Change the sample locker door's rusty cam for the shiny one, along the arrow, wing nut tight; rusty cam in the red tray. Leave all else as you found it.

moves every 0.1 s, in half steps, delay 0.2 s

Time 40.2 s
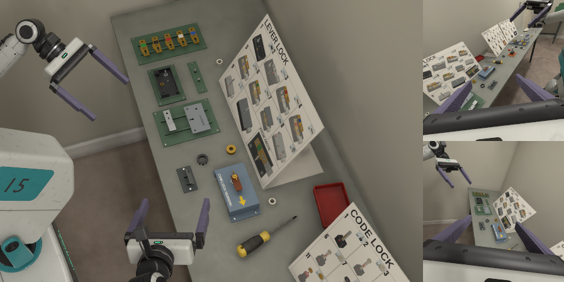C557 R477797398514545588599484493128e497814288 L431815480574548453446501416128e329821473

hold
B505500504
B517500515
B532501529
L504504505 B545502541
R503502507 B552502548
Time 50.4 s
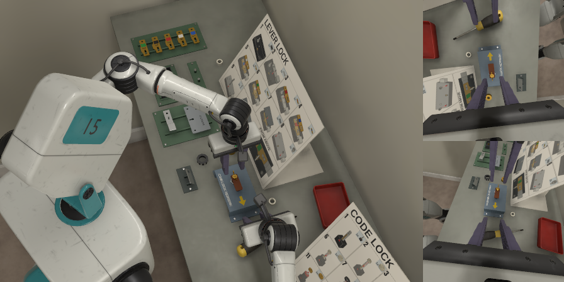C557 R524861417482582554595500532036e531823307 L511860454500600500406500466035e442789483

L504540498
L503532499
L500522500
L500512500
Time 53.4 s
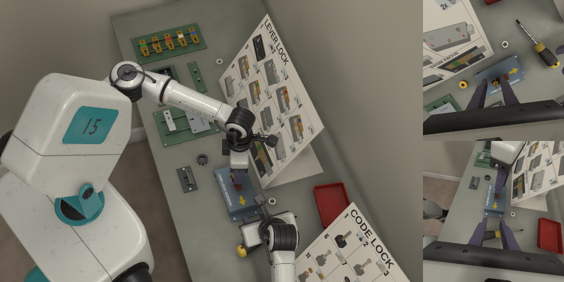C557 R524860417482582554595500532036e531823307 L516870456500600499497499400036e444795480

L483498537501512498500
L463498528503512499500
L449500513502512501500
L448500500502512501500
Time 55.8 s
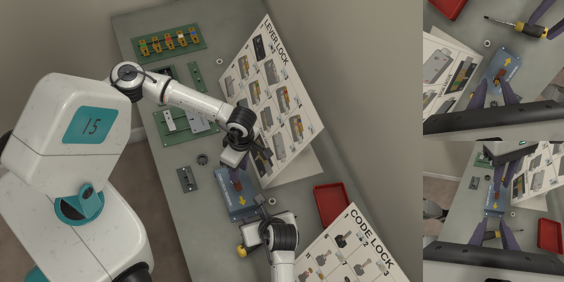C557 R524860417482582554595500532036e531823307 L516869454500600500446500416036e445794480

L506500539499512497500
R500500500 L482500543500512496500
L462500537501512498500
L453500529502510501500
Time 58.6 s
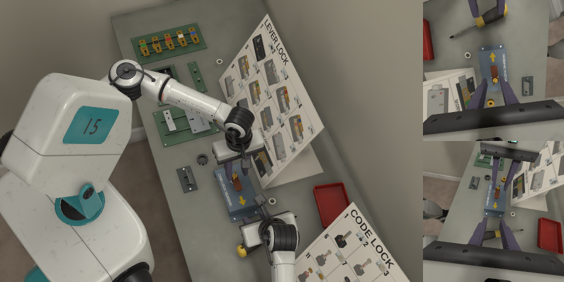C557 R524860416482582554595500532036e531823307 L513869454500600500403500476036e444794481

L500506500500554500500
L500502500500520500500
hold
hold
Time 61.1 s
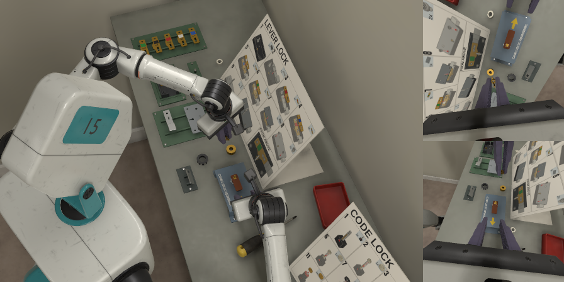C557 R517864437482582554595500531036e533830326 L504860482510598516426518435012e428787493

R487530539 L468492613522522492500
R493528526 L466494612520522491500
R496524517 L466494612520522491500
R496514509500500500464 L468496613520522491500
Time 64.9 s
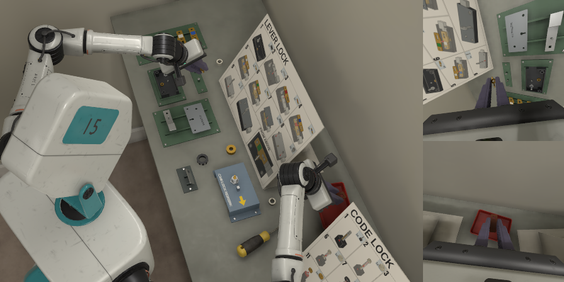C557 R583870437554582518532500405019e534826351 L489857540536584540414547480012e390789505

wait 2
R499510502
R499520502
R500538500
R500550500e497508498
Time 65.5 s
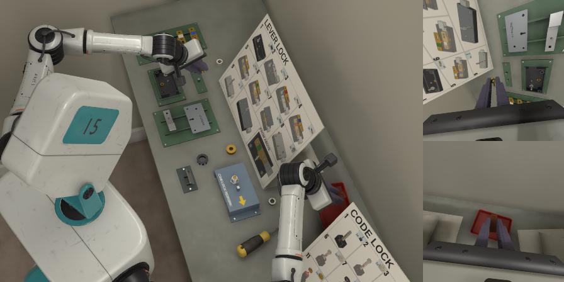C557 R583871437554582518532500405019e534827352 L489857540536584540414547480012e390789505

R501548503e501500498
R502538501e501500498
R500524500
R498514499
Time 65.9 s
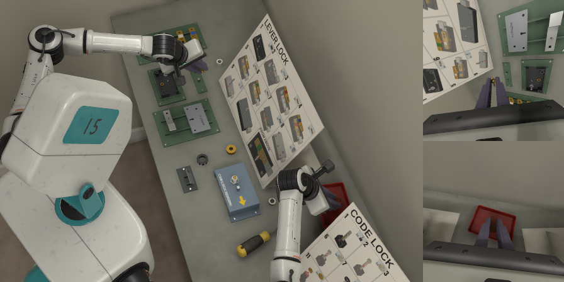C557 R583880437555582518532500405019e533828351 L489857540536584540414547480012e390789505

hold
R500502500
R500500500
hold
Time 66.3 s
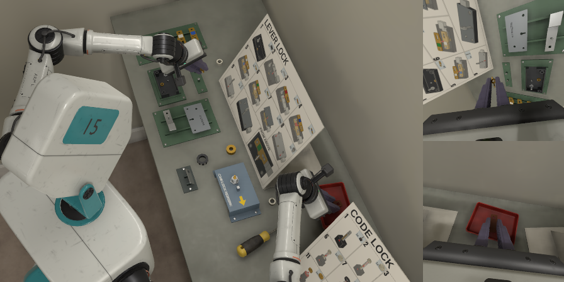C557 R583884437554582518532500405019e533829351 L489857540536584540414547480012e390789505

R500500500500500500511
hold
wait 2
R500498500
R500492500
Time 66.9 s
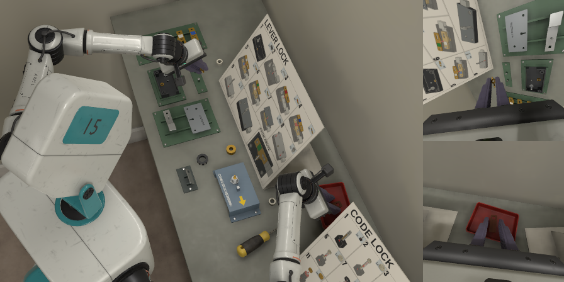C557 R583884437554582518532500405030e533829351 L489857540536584540414547480012e390789505

R498480499
R486458496
R472438492499500502536
R444432483498500506500
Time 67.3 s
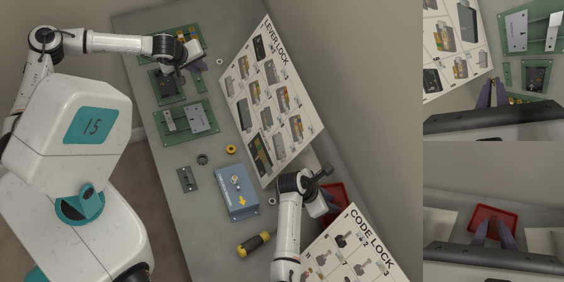C557 R583882437554582518532500405030e533828351 L489857540536584540414547480012e390789505

R416440475495502511500
R399450476493502515500e507484500
R389460484493500519500e513462509
R385470502491500525500e511454535
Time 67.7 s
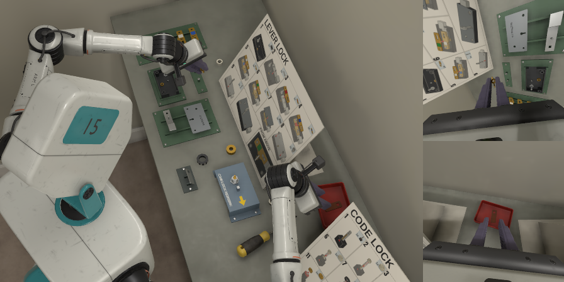C557 R571868434551584517532500405030e535825348 L489857540536584540414547480012e390789505

R384474525489502528500e503448562
R382480543488502530500e497436579
R382482548488500530500e490436579
R382488548489500531500e480452575
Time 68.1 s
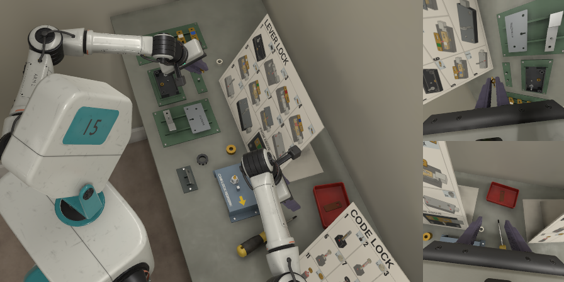C557 R547861435537592513532500405066e537816355 L489857540536584540414547480012e390789505

R380496549489500531500e472462573
R382502550489500531500e463472576
R382508550489502531500
R382514550491502532500
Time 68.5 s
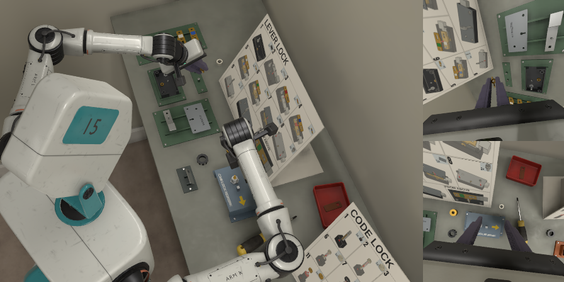C557 R521858445515599504531499405066e533805372 L489857540536584540414547480012e390789505

R386522548492500531500
R396530543493500526500
R411540535494500520500
R440554519499500513500
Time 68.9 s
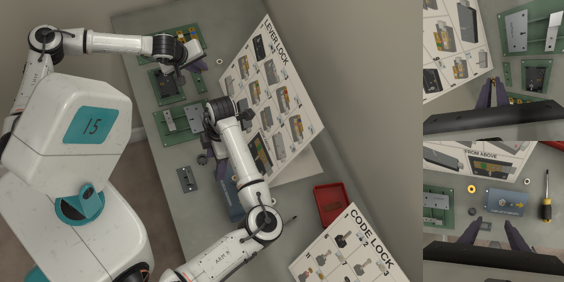C557 R495861457492600497531499405066e522806388 L489857540536584540414547480012e390789505

R469562504
R487550499501500503500
R494530498
R498514499
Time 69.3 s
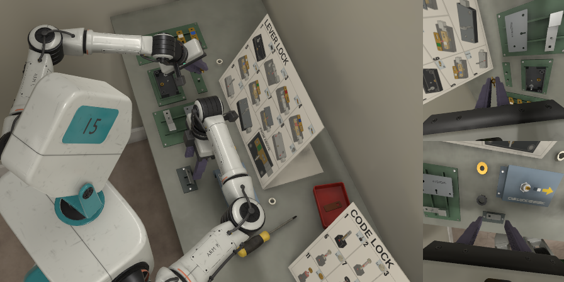C557 R482872461481598494531500405066e514812394 L489857540536584540414547480012e390789505

R500504500
hold
hold
R500506500
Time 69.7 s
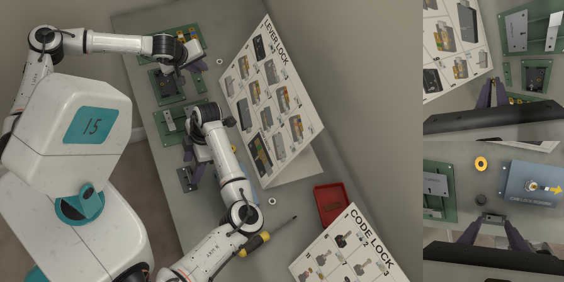C557 R481876461481598493531500405066e514814393 L489857540536584540414547480012e390789505

R498512499
R495524497
R493532496501500498500
R494532494
R497526498
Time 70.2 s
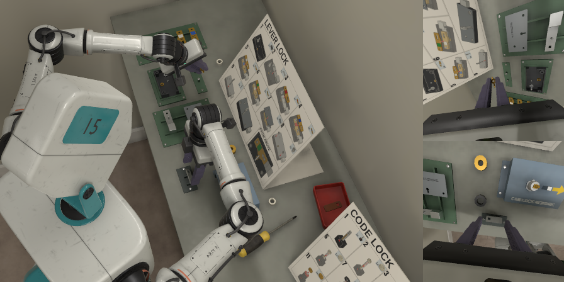C557 R480879461481598494531500405066e514816393 L489857540536584540414547480012e390789505

R498518499
R498510499
R498504499
R498504499500500500460
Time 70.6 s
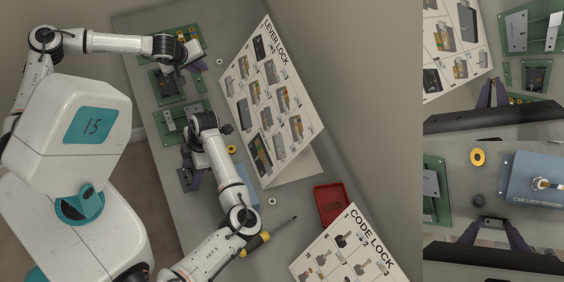C557 R479885460481598494531500405066e513818392 L489857540536584540414547480012e390789505

R498504499500498500460
R498504499500498500460
R498504499499500502460
R500504500499500502490
R500504500500500500490
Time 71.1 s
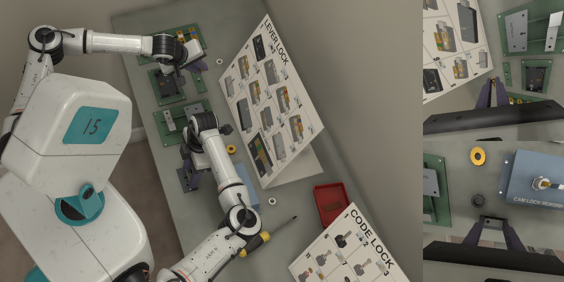C557 R479885460482598494532500405051e513818392 L489857540536584540414547480012e390789505

R500504500500500500490
hold
hold
hold
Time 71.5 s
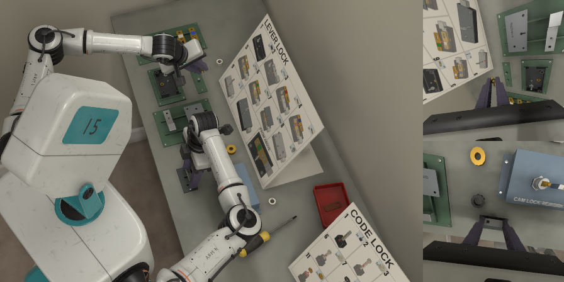C557 R479885460482598494531500405051e513818392 L489857540536584540414547480012e390789505

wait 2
R500500500
R502494501
R507478500500500496500
R515460498503500488500
R535444494509500475500
R555434488514500459500
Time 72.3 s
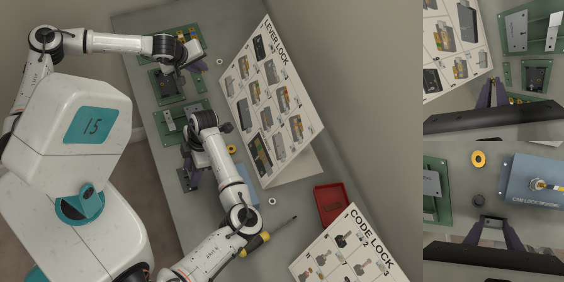C557 R480882460484599494532500405051e513817392 L489857540536584540414547480012e390789505

R577438480517500447500
R593448474518500438500
R600466469518500438500
R596484469518500443500
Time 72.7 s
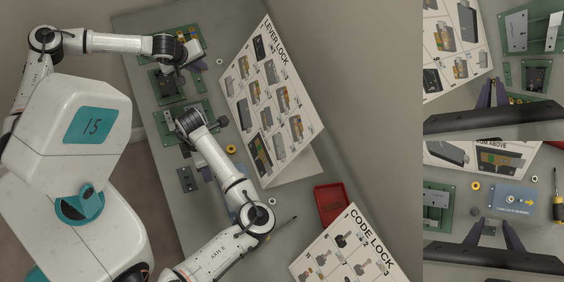C557 R494869457517598506531500405051e520808389 L489857540536584540414547480012e390789505

R576502475514500456500
R551514483507500474500
R527516491503500488500
R508512498
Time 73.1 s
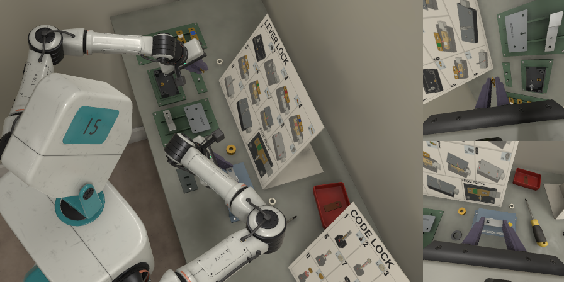C557 R512866451552584517532500405051e526802384 L489857540536584540414547480012e390789505

R502506501
R500502500
hold
hold
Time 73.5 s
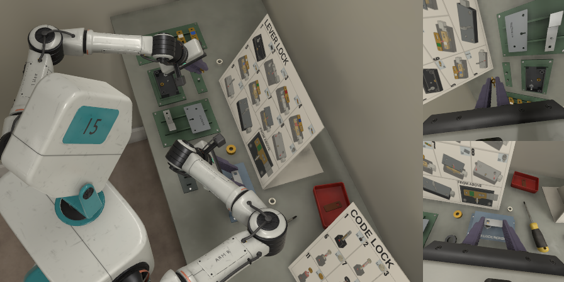C557 R515869450555582518532499405051e527803383 L489857540536584540414547480012e390789505

hold
R498502499
R498504499
R498508499
R498512499500502500500
R498516499
R500516500
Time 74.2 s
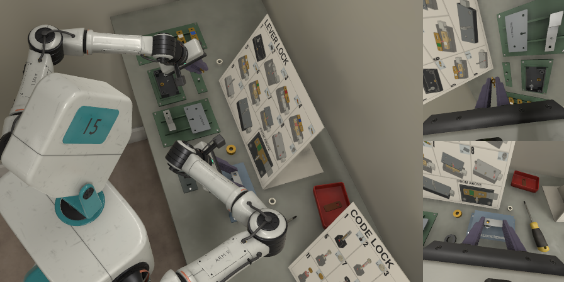C557 R514870450555582518532499405051e527803382 L489857540536584540414547480012e390789505

R500514500
R500512500
R500508500
R498508499
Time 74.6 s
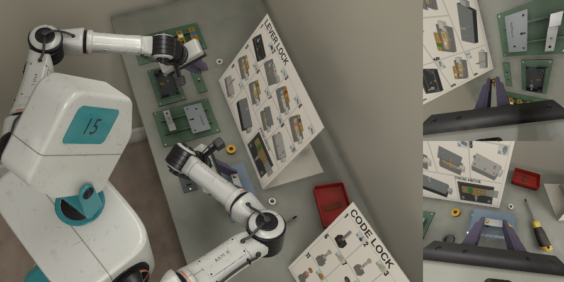C557 R514873450555582517531499405051e527805383 L489857540536584540414547480012e390789505

hold
hold
R498504499497500501513
hold
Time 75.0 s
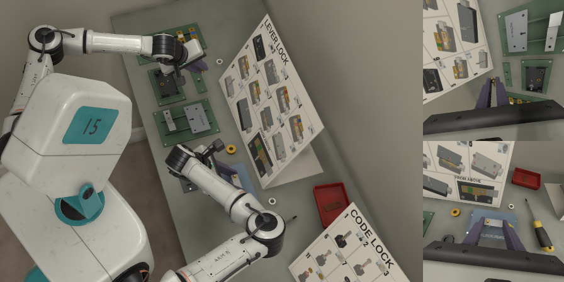C557 R514874450555581518531500405051e526806383 L489857540536584540414547480012e390789505

hold
hold
hold
hold
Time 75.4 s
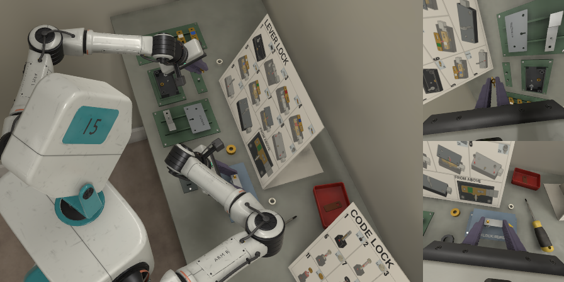C557 R514874450556581517531499405054e526806383 L489857540536584540414547480012e390789505

R500496500 L501500491
R498488499 L506500475498504503500
R493472496 L516500449495510508500
R490456494500498500500 L528498416491516513500
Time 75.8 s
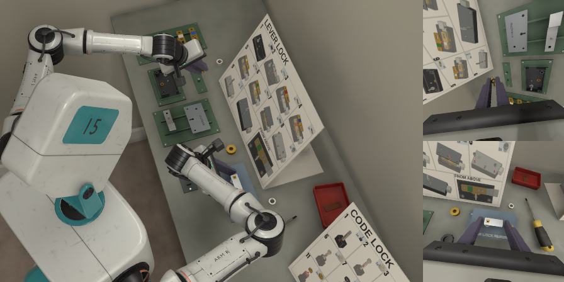C557 R514874450555582517531499405064e526806383 L489857540536584540414547480012e390789505

R499452483502486501500e522464476 L534498391488520519500e555480492
R518462464500468500500e548460436 L535500382487522520500e564480489
R540476445500452500500e567466388 L533504381487522520500e564486486
R552488434499440502500e572472344 L533504386488522519500
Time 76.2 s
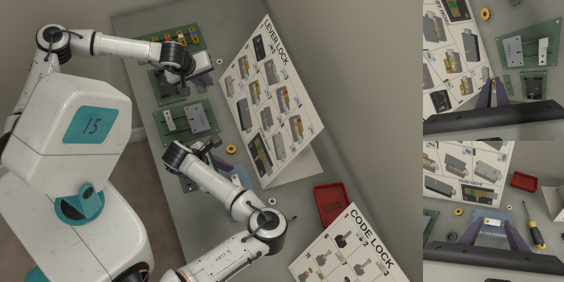C557 R513866448554582520535499406064e528801381 L494857523532589531408537487012e398786504

R556496427499434502500e559476312 L532506390488522519500
R557502422499432502500e532482295 L531508392488520519500
R554504423499432502500e503486295 L529510395489520517500
R550504430500438500500 L528508404489518514500
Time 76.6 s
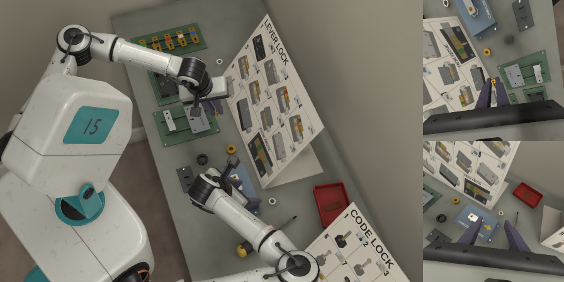C557 R523862434541582540571500430064e542794349 L501858498522596519403523500012e413784500

R543506437500446500500 L523510412489516514500
R537504446500454500500 L523512412490518515500
R529502459500464500500 L528514401490520515500
R519502474500476500500 L529518400490520515500
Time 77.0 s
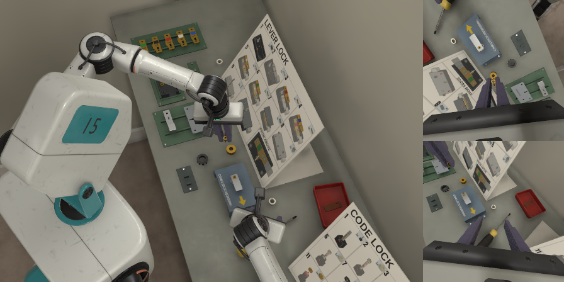C557 R533863418518582554595500469064e539792311 L506860476512599509401511512012e427784494

R509502489 L523526424492514512500
L513530454494508506500
R500500500 L506524480496504502500
L500514496
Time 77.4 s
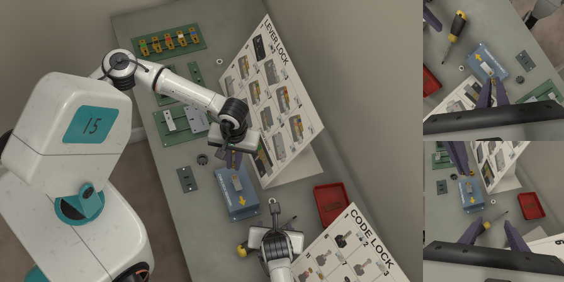C557 R538864412507582557599501487064e534792300 L512864456501600501403501525012e441788483

hold
hold
L502500501
hold
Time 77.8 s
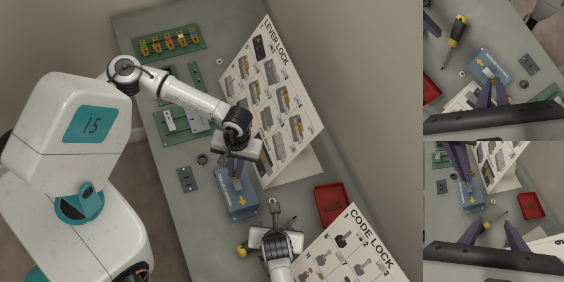C557 R538864412507582557599500487064e534792300 L512867454500600500404500527012e443790481

R500500500500498500500
hold
hold
L498502499
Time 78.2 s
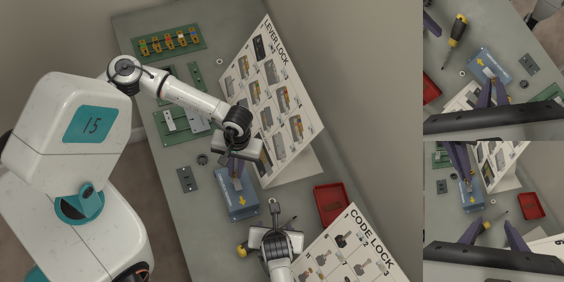C557 R537864412507582557599500488064e534792300 L512867454500600500404500527012e443790481

L498504499
L500508500
L500512500
L498514499
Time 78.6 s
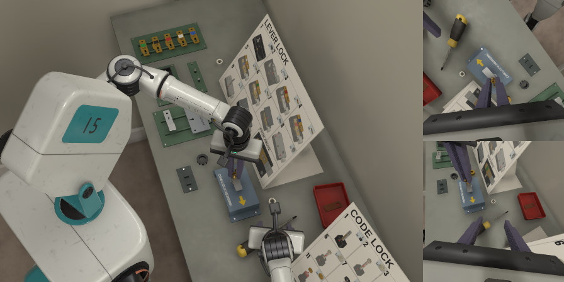C557 R538864412507582557599500488064e534792300 L512868454500600500404500527012e443790481

L500512500
L500508500
L500506500
hold
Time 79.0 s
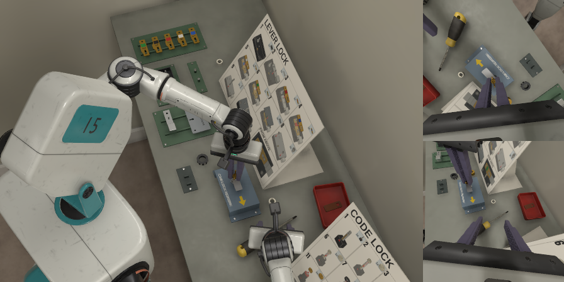C557 R538864412507582557599500488064e534792300 L512871454500600500404500527012e443792481

hold
L500506500500546500500
L500506500500592500500
L498506499500610500500
L498506499500612500500
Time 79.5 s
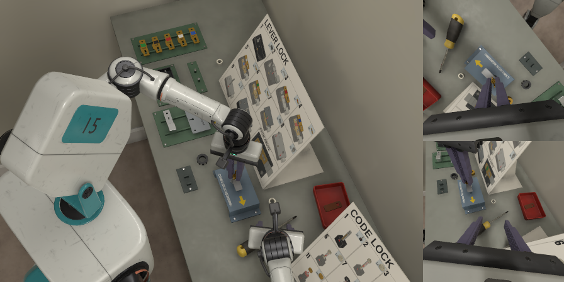C557 R537864412507582557599500488064e534792300 L512871454500600500408500540012e443792481

L498506499500612500500
L497506501500604500500
L497504501500564500500
L497502501500524500524
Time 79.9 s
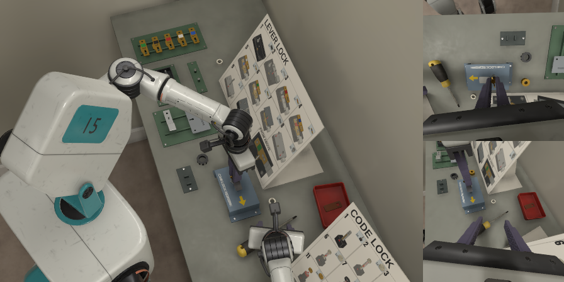C557 R538864412507582557599500488064e534792300 L512871454500600500467500594012e443793481

hold
hold
hold
hold
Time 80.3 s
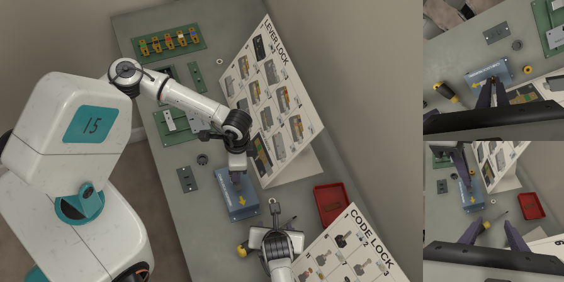C557 R538864412507582557599500488064e534792300 L513871453501600500495500600012e443793481

hold
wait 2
L525492490500490500500
L546486480500478500500
L539488468502474501500
